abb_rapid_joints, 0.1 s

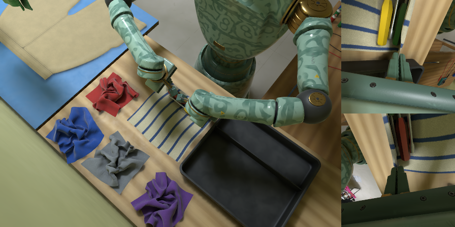R joints 96 15 -88 85 143 -118 21, 457 -30 64, -39 1 -92, 92 0 -39, 2. L joints 104 35 -100 96 146 -113 6, 460 166 65, -39 1 -92, -92 1 39, 2. Torso joints 215. Base. Camera 856 304 933, -32 -26 -91, -65 76 1
T_ROB_R: MoveAbsJ [95.5,14.8,-88.5,84.8,143.4,-117.7,20.7], vmax, fine, tool0;
T_ROB_R: g_MoveTo 1.6;
T_ROB_L: MoveAbsJ [103.7,35.3,-99.6,96.0,145.5,-112.8,6.0], vmax, fine, tool0;
T_ROB_L: g_MoveTo 2.1;
Set_torso [214.5];
Set_base [0.0,0.0,0.0];

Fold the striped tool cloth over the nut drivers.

T_ROB_R: MoveAbsJ [94.7,11.6,-89.3,75.0,148.5,-121.7,16.4], vmax, fine, tool0;
T_ROB_R: g_MoveTo 0.0;
T_ROB_L: MoveAbsJ [102.6,31.4,-101.0,86.9,150.9,-116.9,2.9], vmax, fine, tool0;
T_ROB_L: g_MoveTo 5.5;
Set_base [0.1,0.0,0.0];
